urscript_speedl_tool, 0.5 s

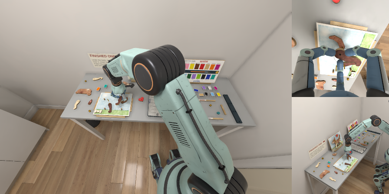R -175 593 420, 0 100 0, -40 0 -92, 27, tips 0 -22 132, 19 10 133, -19 10 133. Base. Camera 665, 0 81 58, 100 0 0

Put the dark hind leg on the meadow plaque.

speedl(in_tool([-0.030, 0.078, 0.028, 0.00, 0.00, -0.64]), a=5)
rq_move(233)
set_thumb([0.000, 0.000, 0.000])
set_index([0.000, 0.000, 0.000])
set_middle([0.000, 0.000, 0.000])
set_base([0.000, 0.000, 0.000])
